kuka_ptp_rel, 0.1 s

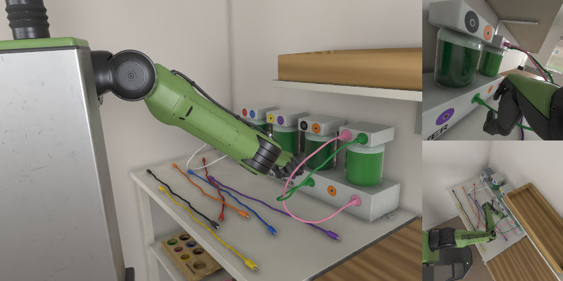R joints -5 53 89 -113 134, 297 -631 78, -1 -46 -89, -72 -61 32, 14, tips 18 26 106, 17 68 107, 6 43 74, -10 41 66. Torso joints 779. Base. Camera -615 -206 508, 95 -16 -28, -19 -98 -6

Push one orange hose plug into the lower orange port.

PTP_REL {A1 -1.35, A2 0.42, A3 2.68, A4 -0.03, A5 -2.23}
GRIP(14.4)
